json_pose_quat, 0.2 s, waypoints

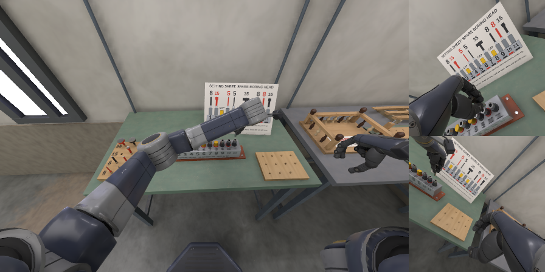R 348 -443 257, 0 1 -100, 100 0 0, 36, tips 15 21 125, 24 72 126, 7 72 125, -10 40 66, -21 40 59. L 570 -156 178, 6 0 -100, -100 -4 -6, 0, tips 15 -39 124, 23 -52 125, 6 -56 125, -10 -42 59, -21 -41 54. Base. Head 0 46. Camera 114 -3 616, 70 0 -72, 0 -100 0
{"right": {"position": [0.348, -0.443, 0.257], "rotation": [0.003, -0.707, -0.707, -0.005], "gripper": 0.036, "thumb": [0.015, 0.021, 0.125], "index": [0.024, 0.072, 0.126], "middle": [0.007, 0.072, 0.125], "ring": [-0.010, 0.040, 0.066], "little": [-0.021, 0.040, 0.059]}, "left": {"position": [0.570, -0.156, 0.178], "rotation": [0.022, -0.722, 0.691, -0.023], "gripper": 0.000, "thumb": [0.015, -0.039, 0.124], "index": [0.023, -0.052, 0.125], "middle": [0.006, -0.056, 0.125], "ring": [-0.010, -0.042, 0.059], "little": [-0.021, -0.041, 0.054]}, "base": [0.000, 0.000, 0.000], "head": [-0.003, 0.798]}

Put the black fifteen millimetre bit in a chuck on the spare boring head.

{"right": {"position": [0.348, -0.444, 0.257], "rotation": [0.002, -0.707, -0.707, -0.005]}, "left": {"position": [0.572, -0.158, 0.170], "thumb": [0.014, -0.044, 0.123], "middle": [0.006, -0.052, 0.123], "ring": [-0.010, -0.042, 0.058]}}
